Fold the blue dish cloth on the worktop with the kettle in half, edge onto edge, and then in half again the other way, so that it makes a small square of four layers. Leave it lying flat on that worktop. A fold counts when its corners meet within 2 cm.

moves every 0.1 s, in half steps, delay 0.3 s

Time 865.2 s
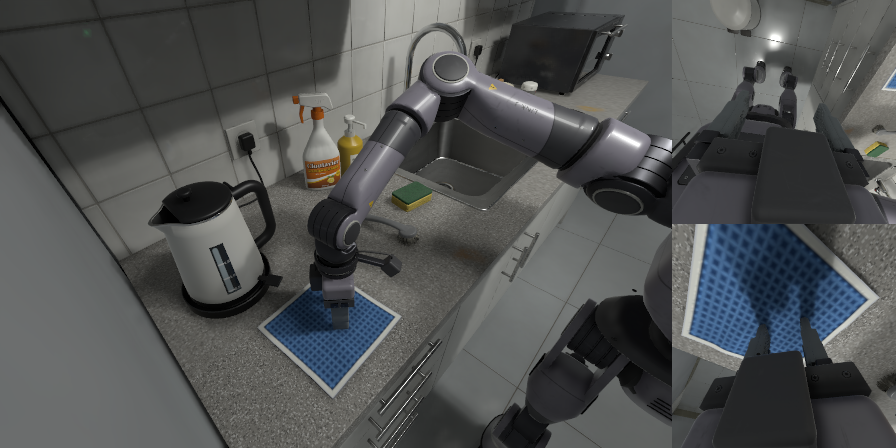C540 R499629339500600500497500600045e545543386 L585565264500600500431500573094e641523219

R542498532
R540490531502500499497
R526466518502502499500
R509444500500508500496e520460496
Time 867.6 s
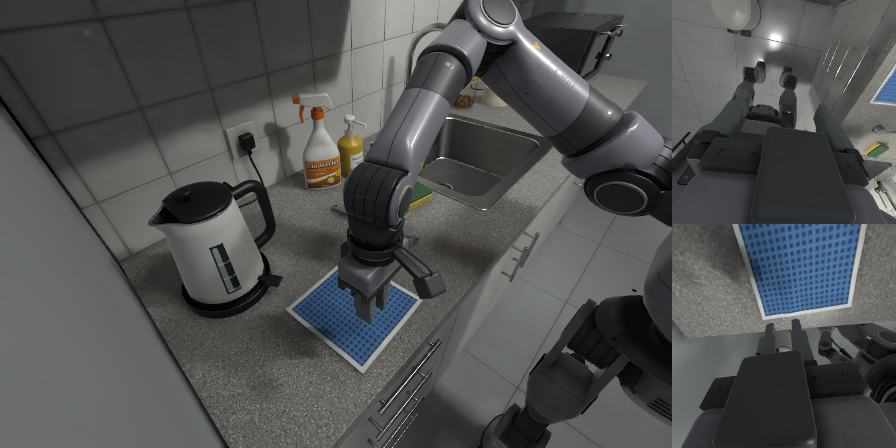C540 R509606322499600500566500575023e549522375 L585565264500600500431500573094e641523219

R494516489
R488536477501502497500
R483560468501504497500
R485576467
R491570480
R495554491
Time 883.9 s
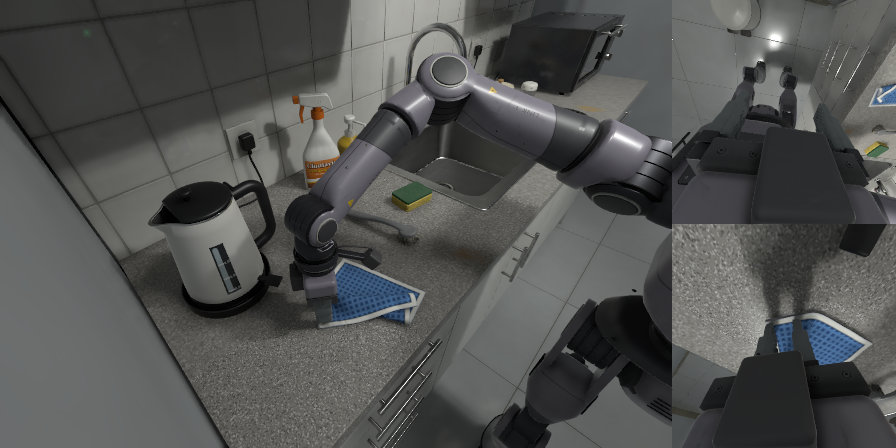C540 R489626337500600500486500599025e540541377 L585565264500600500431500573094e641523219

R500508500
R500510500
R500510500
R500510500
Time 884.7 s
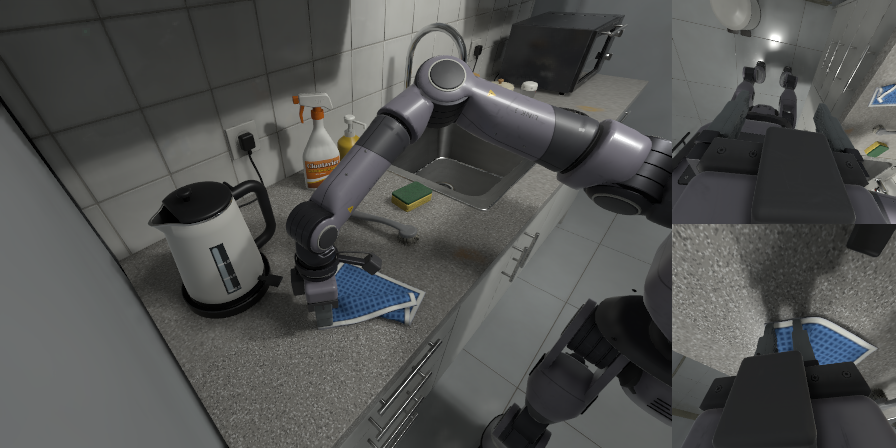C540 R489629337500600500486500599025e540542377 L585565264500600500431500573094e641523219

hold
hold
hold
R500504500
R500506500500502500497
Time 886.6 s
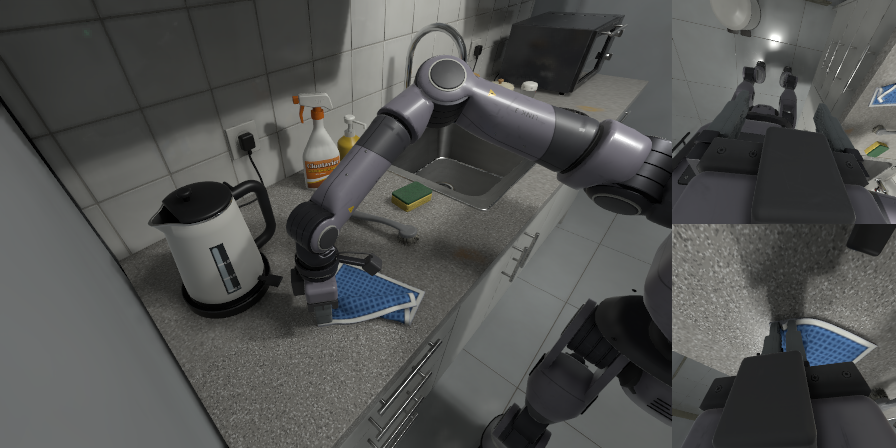C540 R489629336500600500487500599011e540542377 L585565264500600500431500573094e641523219

hold
hold
hold
R501492506498506501500
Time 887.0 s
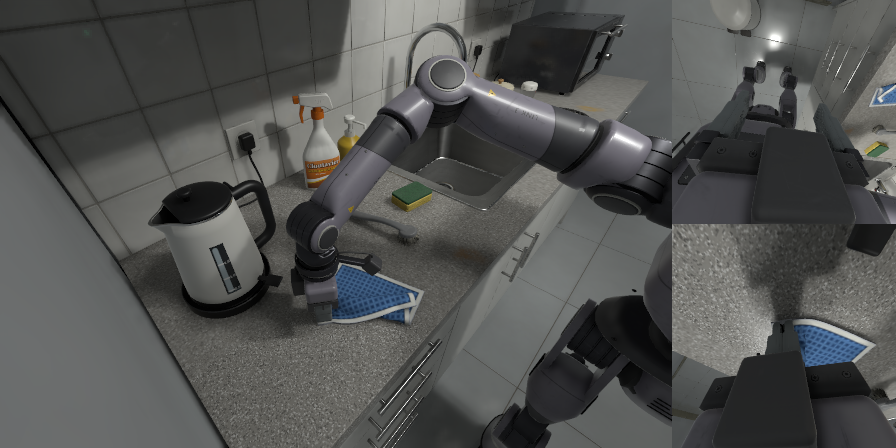C540 R489629336500600500487500599004e539542376 L585565264500600500431500573094e641523219

R500476513498512501500
R499462523500520500500
R500454530500526500500
R501454536500532500500
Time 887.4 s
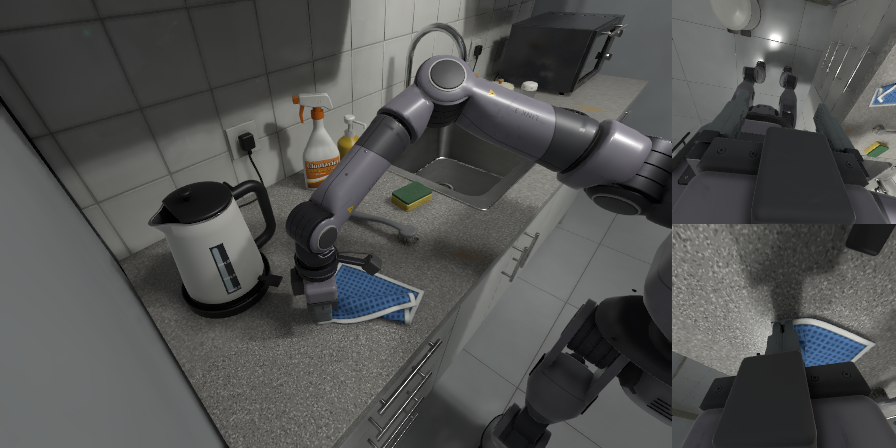C540 R489628337500600500490500599004e541542379 L585565264500600500431500573094e641523219

R503460539500534500500
R503468539502534499500
R506476540501534497500
R508482544499534498500
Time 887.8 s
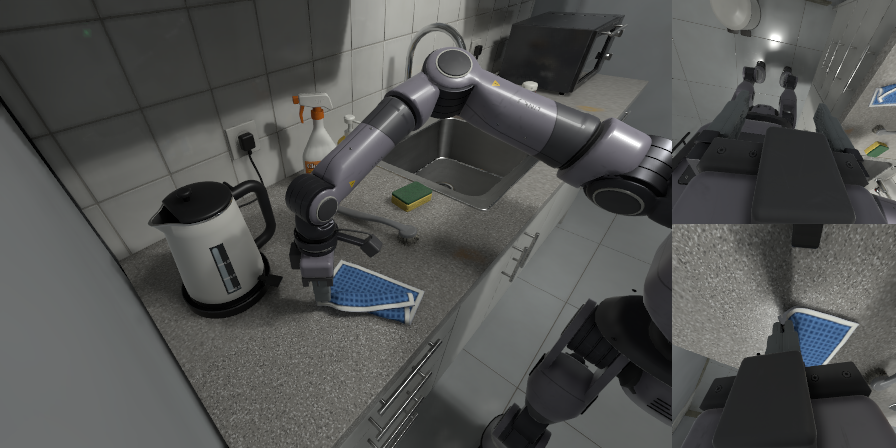C540 R489619344500600499510501600004e545540385 L585565264500600500431500573094e641523219

R511490549500534500500
R518504554502534499500
R523520558502532499500e530480522
R522536549500524500500
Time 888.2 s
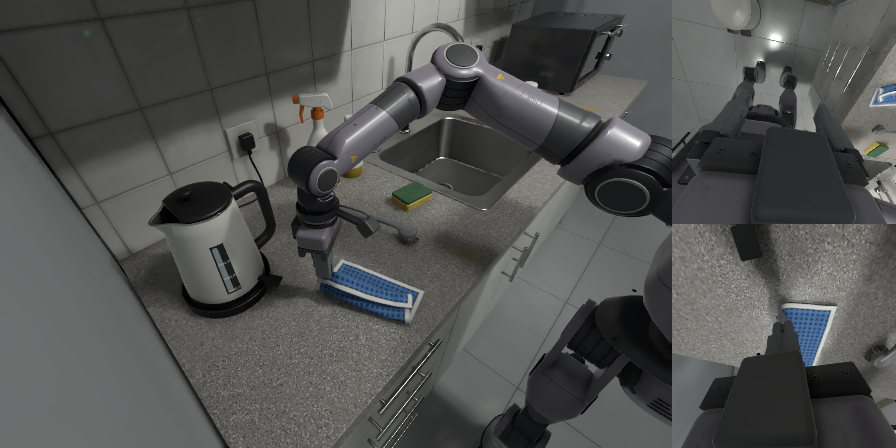C540 R491614352500600499534501594004e550540392 L585565264500600500431500573094e641523219

R518546538500516500500
R512546523502510499500
R507538512500504500518
R505524504
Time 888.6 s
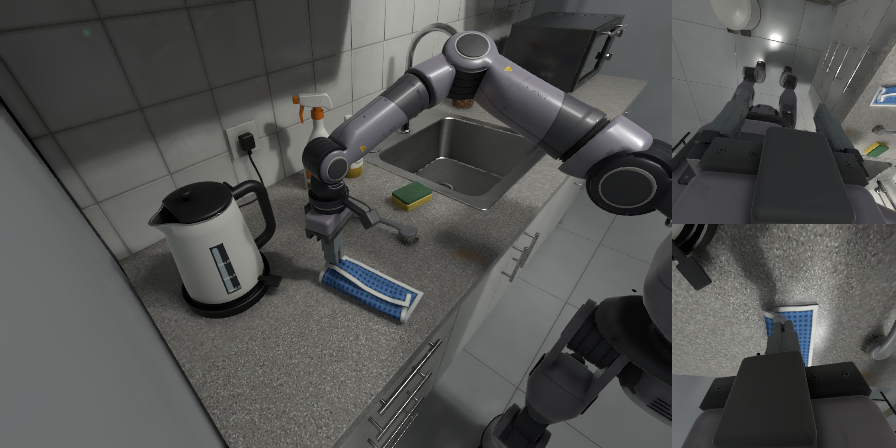C540 R495619363500600499552501586004e555537395 L585565264500600500431500573094e641523219

hold
R500500500
hold
hold
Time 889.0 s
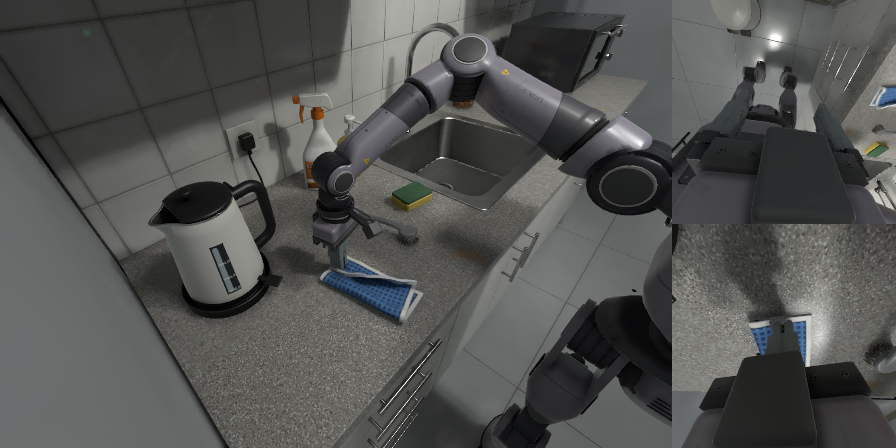C540 R497626365500600499554501584004e555539396 L585565264500600500431500573094e641523219

hold
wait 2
R508498514502500499512
R517496527503502501524
R523490533
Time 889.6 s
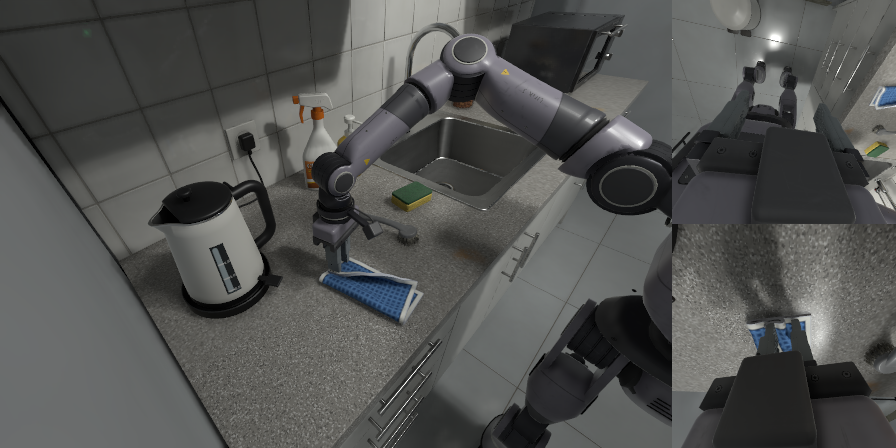C540 R497626365500600499554501584022e555539396 L585565264500600500431500573094e641523219

R522480531
R514462517502506499500
R509448500501514497508
R506456490500524500500
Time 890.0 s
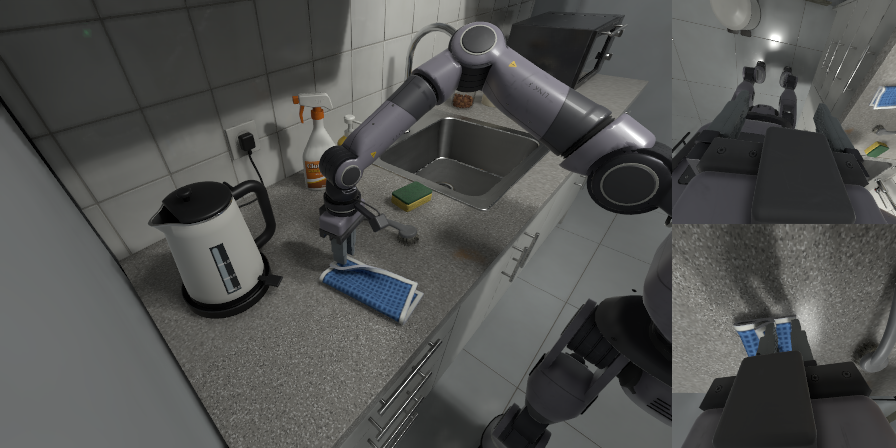C540 R501623371499600500555500584036e559533397 L585565264500600500431500573094e641523219

R508472485500532500497
R509486484500536500500
R509492484500538500500
R508496485500536500500
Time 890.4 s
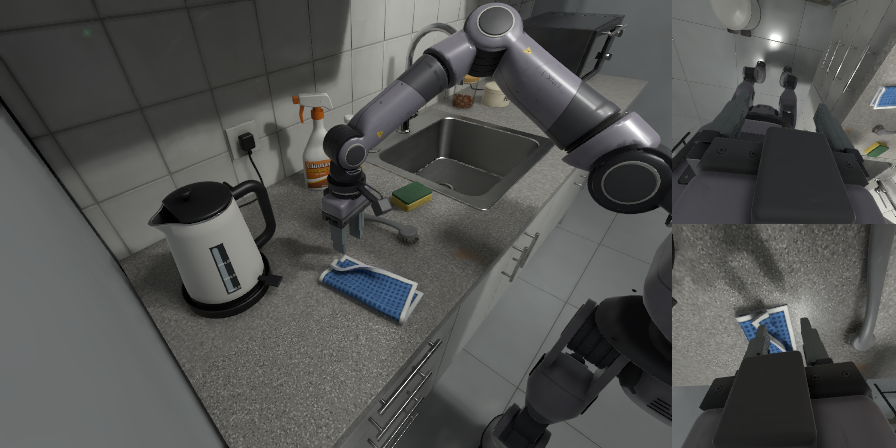C540 R503615370500600501568500574046e562528396 L585565264500600500431500573094e641523219

R508496485500536500500
R509496484499538498500e498480483
R508496482500538500496
R509496484500536500500
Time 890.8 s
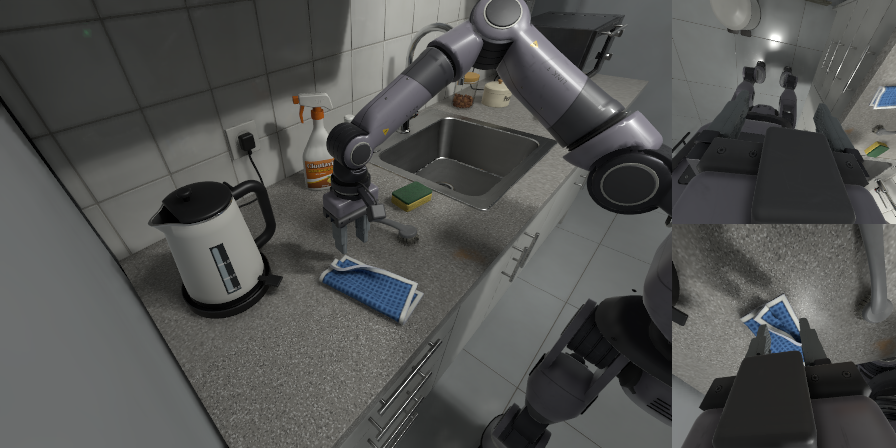C540 R504613367500600501585500553043e562525394 L585565264500600500431500573094e641523219

R509498484500536500500
R508496485498536501500
R509496484498536501500
R509496484500538500500
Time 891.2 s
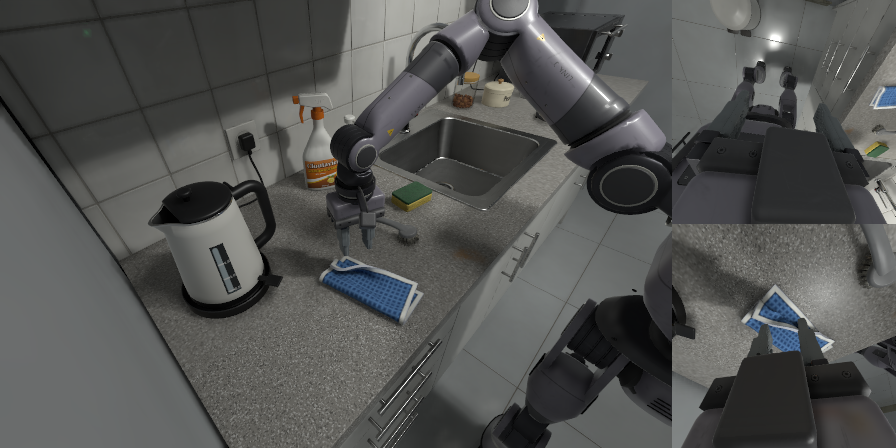C540 R506612363500600501596500528039e562521390 L585565264500600500431500573094e641523219

R509496484500536500497
R509496484500536500500
R508496485500536500495
R508496485500536500500
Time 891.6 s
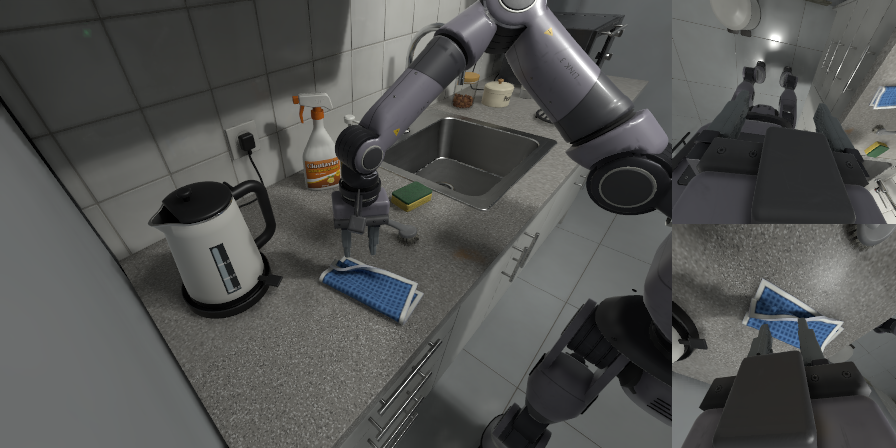C540 R508612360500600501600500501039e562517387 L585565264500600500431500573094e641523219

R509496484500536500500
R509496484500536500500e503496496
R508496485500536500500e503504505
R508496485500536500500e503500501
